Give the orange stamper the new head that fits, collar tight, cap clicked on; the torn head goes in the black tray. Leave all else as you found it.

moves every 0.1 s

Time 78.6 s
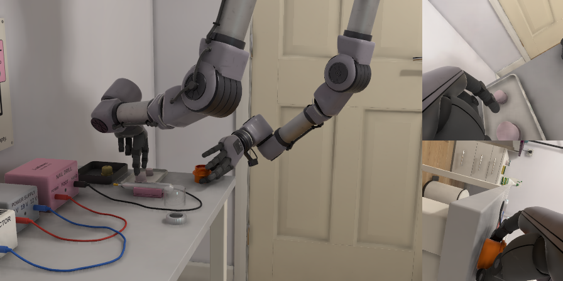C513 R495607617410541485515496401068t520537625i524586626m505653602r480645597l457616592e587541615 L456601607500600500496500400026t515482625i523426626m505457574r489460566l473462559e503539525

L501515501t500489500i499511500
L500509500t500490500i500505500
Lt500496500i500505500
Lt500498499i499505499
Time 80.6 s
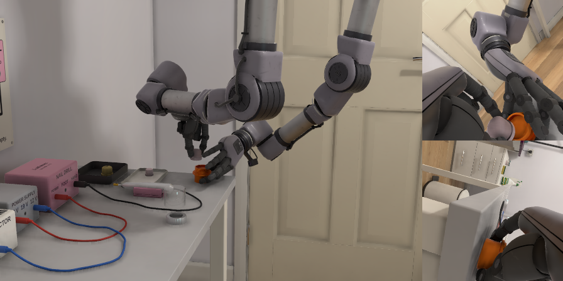C513 R495607617410541485515496401068t520536625i524586626m505653602r480645597l457616592e587541615 L493591614499600500449500414011t514472624i522437626m505456563r488458556l472461551e525543531

L509511501
L502508500
hold
L500500500500501500500
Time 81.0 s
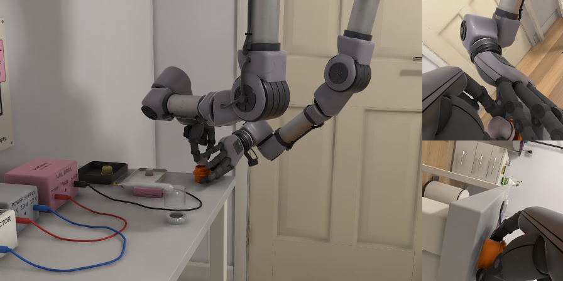C513 R495607617410541485515496401068t520537625i524586626m505653602r480645597l457616592e587541615 L496594614500600500447500415011t514472624i522437626m505456563r488458556l472461551e526543532

L500500500
hold
hold
L501502499
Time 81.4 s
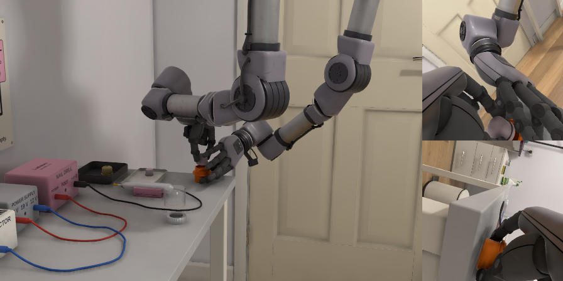C513 R495607617410541485515496401068t520537625i524586626m505653602r480645597l457616592e587541615 L496594614500600500446500416011t514472624i522437626m505456563r488458556l472461551e526543532

L501505498
L501506498
L500506500
L500505500
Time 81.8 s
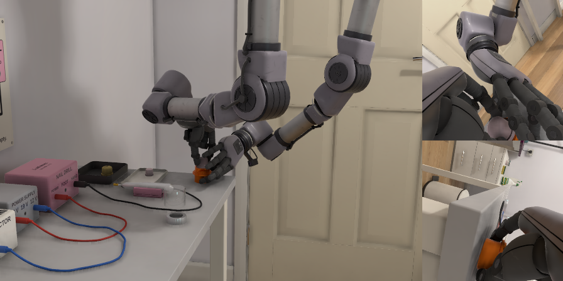C513 R495607617410541485515496401068t520537625i524586626m505653602r480645597l457616592e587541615 L496597614500600500446500416011t514472624i522437625m505456563r488458556l472461551e526543532

L500506500
hold
hold
Lt504486497m500499499r500499500l500499500
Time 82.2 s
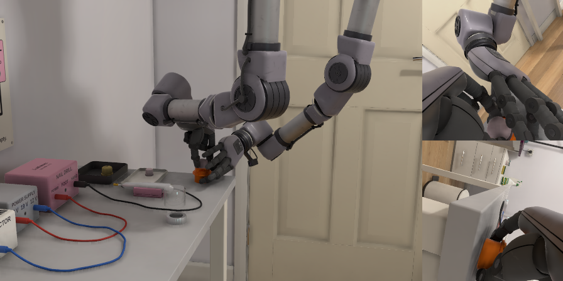C513 R495607617410541485515496401068t520537625i524586626m505653602r480645597l457616592e587541615 L496598614500600500446500416011t514472624i522437625m505456563r488458556l472460551e526543532

hold
Lt503490498i499510497
L500501500500499500500t501496499i500503499m500501500
L500501500500498500500t500500499i500499500m500501501r500501500l500501500
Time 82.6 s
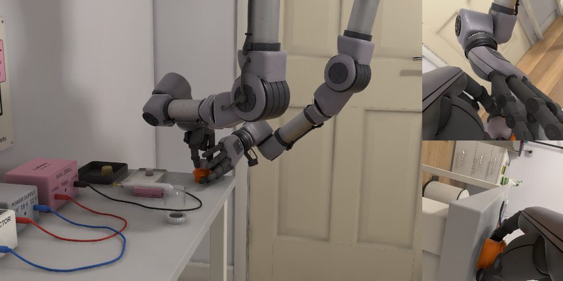C513 R495607617410541485515496401068t520537625i524586626m505653602r480645597l457616592e587541615 L496598614500600500446500416012t514473624i522437625m505455563r488457556l472460551e526543532

hold
Lt500500499i500499500
L500500500t500501500
L500498500t500503501i500497500
L500487499t501507501i501492500m500500503r500501503l500501502
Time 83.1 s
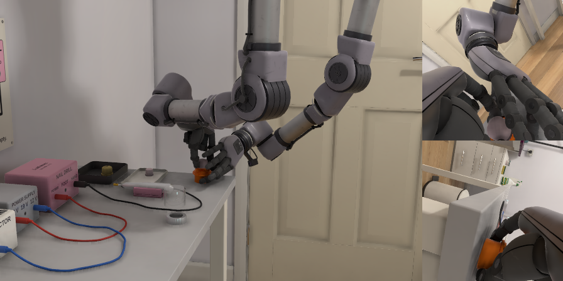C513 R495607617410541485515496401068t520537625i524586626m505653602r480645597l457616592e587541615 L496598614500600500447500415016t514476624i522434626m505456564r488458556l472461551e527543532

L498478497500499500500t501509501i501489500m500500506r500501505l500501504
L489481484499496498500t501510500i501489500m500501507r500502506l500501506
L479489470499493497500t500510500i501490500m500500506r500501506l500501505
L474495457499491496500t500511500i501490500m500500504r500501505l500501504
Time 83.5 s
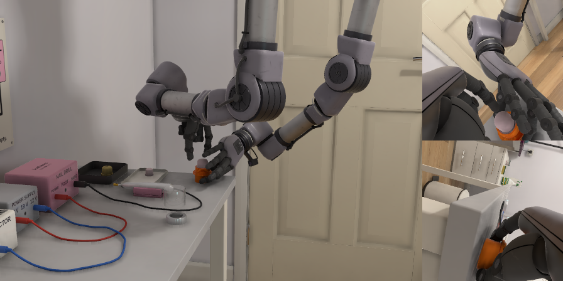C513 R495607617410541485515496401068t520537625i524586626m505653602r480645597l457616592e587541615 L491591607502600500452501412034t515487625i523421626m505457571r489460563l473462557e522542524

L475499451498489495500t500507500m500500503r500500503
L482500448498489496500
L488501446499489496500l500500501
L492501444499489496500
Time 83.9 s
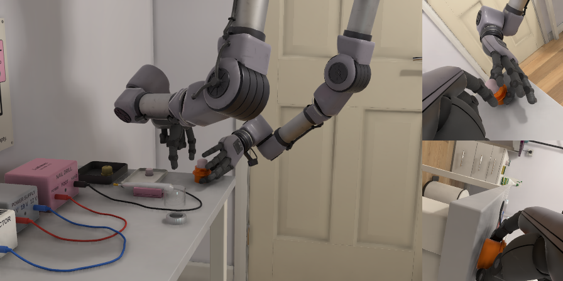C513 R495607617410541485515496401068t520536625i524586626m505653602r480645597l457616592e587541615 L484590585509600498467501406044t515494625i524414626m505457574r489460566l473463559e513534500

L494501445499489496500
L495501444498489496500
L495501444498489496500
L494502445499490496500
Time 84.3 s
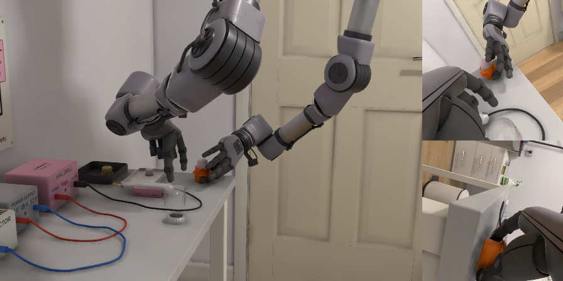C513 R495607617410541485515496401068t520537625i524586626m505653602r480645597l457616592e587541615 L482590562515599498483501401044t515494624i524414626m505457574r489460566l473463560e507517477

L494506448499490496500
L496513459499492497500
L498520473499495498500
L500523487
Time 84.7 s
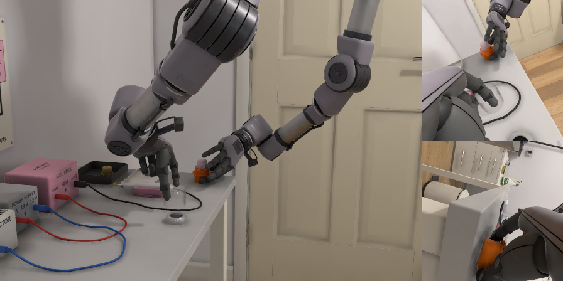C513 R495607617410541485515496401068t520537625i524586626m505653602r480645597l457616592e587541615 L480595544521598499495500400044t515494624i524414626m505457574r489460566l473463560e507506468

L500522495500499500500
L500514499
hold
L500500500499500500500
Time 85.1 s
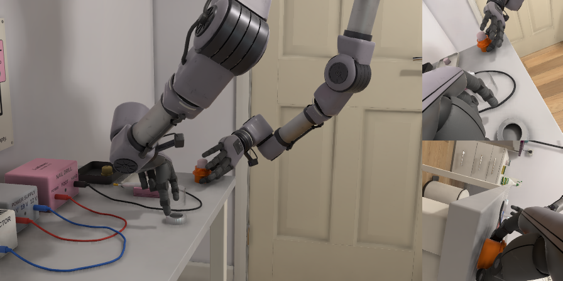C513 R495607617410541485515496401068t520537625i524586626m505653602r480645597l457616592e587541615 L480601542521598500496501400044t515494624i524414626m505457574r489460566l473463560e510511471

hold
hold
L504508500i500502500
L508515500t500496500i499505500
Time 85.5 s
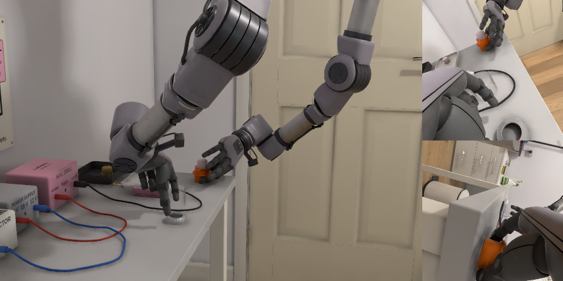C513 R495607617410541485515496401068t520537625i524586626m505653602r480645597l457616592e587541615 L480601542521598499496500400044t515494624i524414626m505457574r489460566l473463560e511512471

L507518501t500493500i499508500
L503516500t500490500i499510500
L500509500t500491500i499510500
Lt500492500i499505500
